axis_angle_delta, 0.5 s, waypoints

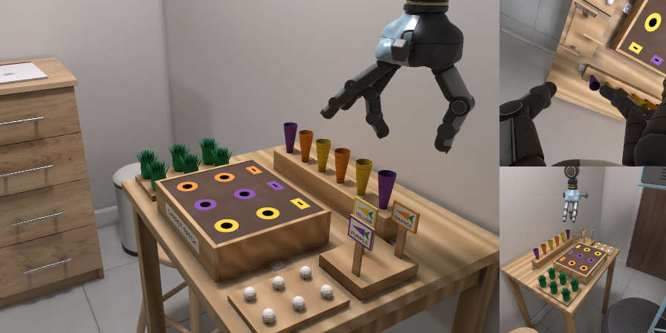R 664 77 219, -1 0 -100, -56 83 0, 73, tips 0 -57 176, 30 124 157, 0 39 178, -30 124 157. Camera 217 -503 472, 28 87 -42, 95 -31 0

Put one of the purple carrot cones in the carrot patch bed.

position: 1.0 4.2 -3.8; rotation: 0.01 -0.03 1.00 14.0; gripper: 4.6; thumb: 0.0 1.9 0.0; index: 0.0 -0.1 0.1; middle: 0.0 -0.9 0.0; ring: 0.0 -0.1 0.1
